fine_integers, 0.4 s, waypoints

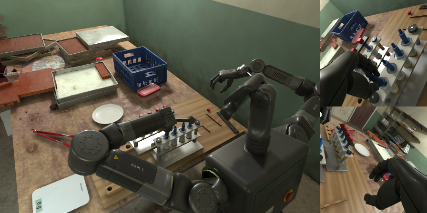R 501 -294 271, 23 25 -94, 63 70 34, 35, tips 15 21 125, 23 72 125, 6 72 125, -10 40 66, -21 39 60. L 435 77 200, 7 -3 -100, -84 53 -8, 6, tips 14 -37 123, 23 -57 124, 6 -58 124, -10 -43 56, -22 -42 50. Base. Camera -122 467 886, 66 -42 -62, -53 -85 1
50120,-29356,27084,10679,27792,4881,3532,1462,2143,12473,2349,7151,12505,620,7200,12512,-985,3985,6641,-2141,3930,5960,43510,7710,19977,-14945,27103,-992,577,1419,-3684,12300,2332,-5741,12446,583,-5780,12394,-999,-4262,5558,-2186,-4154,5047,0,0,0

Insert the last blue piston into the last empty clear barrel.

50108,-29352,27123,10679,27794,4870,3546,1447,2149,12476,2348,7170,12508,673,7252,12524,-987,3988,6656,-2109,3936,5930,43388,7747,17520,-14957,27131,-909,0,1819,-6084,11301,2131,-4536,11945,583,-4680,11895,-1047,-4212,5572,-2145,-4155,5040,-3,-13,3
